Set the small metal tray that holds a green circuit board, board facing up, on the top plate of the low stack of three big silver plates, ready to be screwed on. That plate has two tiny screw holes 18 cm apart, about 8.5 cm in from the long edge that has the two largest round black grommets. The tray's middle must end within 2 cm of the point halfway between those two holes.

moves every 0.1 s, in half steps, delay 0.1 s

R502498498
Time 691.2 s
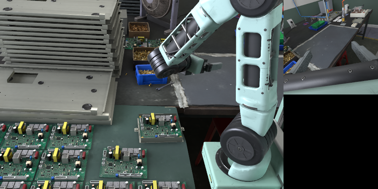C534 R560617484571528565568496427110e563537411

R502502498500508502500
R503506494503520508500
R503510492506530511500
R502514488506536511500
R502516486504538512500
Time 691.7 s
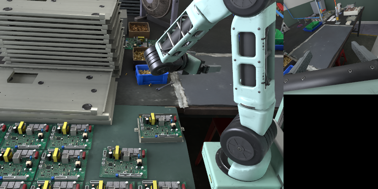C534 R561619483578530555557501418110e560537414

R502518484504540514500
R504518483506542513500
R504518481506542511500
R504518481505540509500
R501520480505540509500
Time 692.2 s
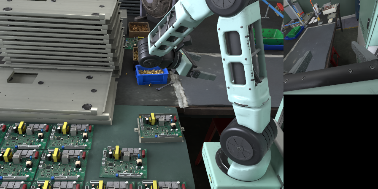C534 R561624479589537527526508404110e552540421

R501520480505542509500
R501520480505542509500
R501520480506540511500
R499520480507540509500
R497520478507542509500
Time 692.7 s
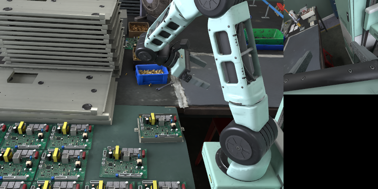C534 R561629474590544497490514401110e548544428

R497522480507542509500
R497522480505542509500
R495520480505540507500
R496520482507540507500
R496520482507540507500
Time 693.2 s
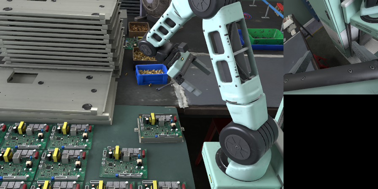C534 R560634470581550470456517412110e545546434

R494520483507542507500
R492520485507542507500
R492520487507542507500
R490520487507542509500
R490520487505540507500e515504520
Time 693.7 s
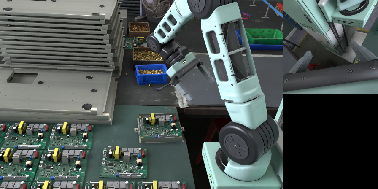C534 R558640466563557447427519434110e546549439

R489520489505540507500
R489520491507542507500
R487518492507542507500
R487518492505542505500
R487520494505542505500
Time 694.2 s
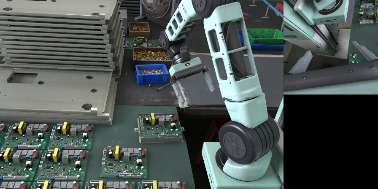C534 R554645464538563432408516464110e549550443

R485520496505542505500
R485518496507542507500
R484518498505542507500
R484516498505542505500
R482518500505542505500
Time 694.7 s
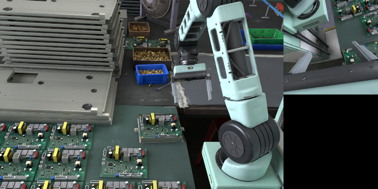C534 R550650464509567426401512500110e552550446

R480516501505542505500
R480516505505542505500
R480516505503542506500
R483516506503540506500
R483516506503542506500
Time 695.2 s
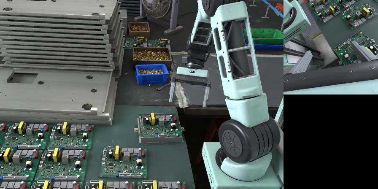C534 R545655465477569431408507538110e555551448

R481516509503542506500
R481516509503542506500
R481516509503542506500
R483514510503542506500
R483514512503542506500
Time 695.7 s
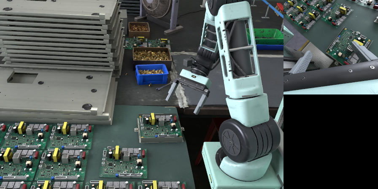C534 R540659467454569444424503565110e558550449

R485516512503542504500
R485516510501542504500
R485516510501542504500
R487516512501542504500
R491516511501542504500
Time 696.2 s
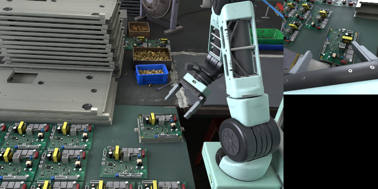C534 R536663470435567464452500588110e561550450

R493516509500542502500
R495518507500544502500
R497516504500538500500
R498514502500532500500
R500508500500522500500
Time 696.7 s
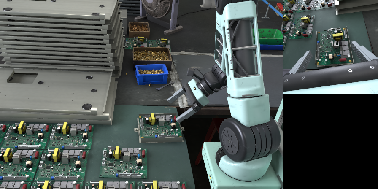C534 R535668473426566488485500599110e563550450

R502504500
hold
hold
R500498498
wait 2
R499498496
R499496496
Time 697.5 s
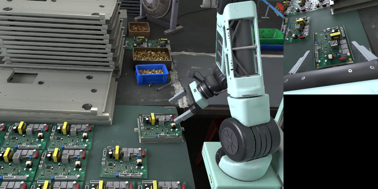C534 R535669473425566494492500600110e563550450

hold
hold
hold
R489512506500500500460
R475524511500500500460
R463538511500500500460
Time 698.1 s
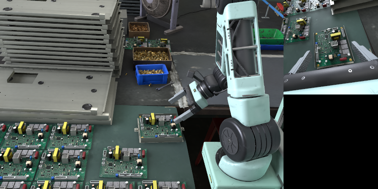C534 R534669473425566494492500600110e563550451

R463542507
R470542502502502500460
R478534501502502500478
R488524498
R492514499
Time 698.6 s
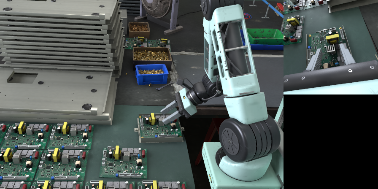C534 R526679475425566494492500600048e556558459

R498508498
hold
R502498498
R502498498500500500460
R502498498500500500460
R502498498500500500460
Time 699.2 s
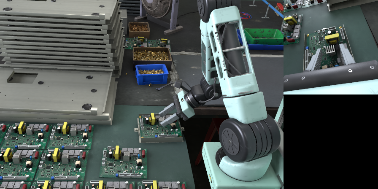C534 R525681475425566495493500600048e555560461

hold
R500498498500500500477
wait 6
R498470500
R494442501
R486424502
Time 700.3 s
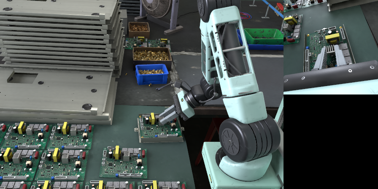C534 R525680475425566494493500600023e555559460

R482430502
R484452502
hold
hold
hold
